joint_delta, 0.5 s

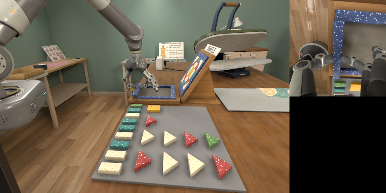R joints -39 38 -17 96 -2 55 27, 583 258 47, 2 -1 -100, 91 -42 2, 18, tips 0 -22 158, 30 108 170, 0 18 160, -30 107 170. Torso joints 790. Base. Camera 365 -609 340, 26 89 -36, 95 -30 -4

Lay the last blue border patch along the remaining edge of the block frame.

R502508503501506489501485t500502499i500505496m500496499r500505497 B500500500
